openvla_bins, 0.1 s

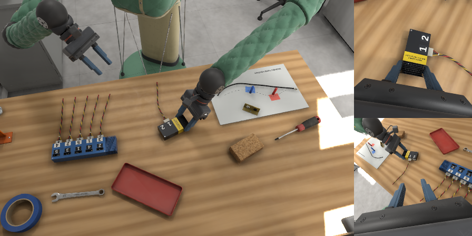R -249 -174 862, 60 65 46, -53 76 -38, 41. L 23 14 971, -45 65 61, -50 -75 43, 55. Camera 860, 2 -51 -86

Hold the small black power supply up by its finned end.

128 128 128 128 128 128 95 128 128 128 128 128 128 104
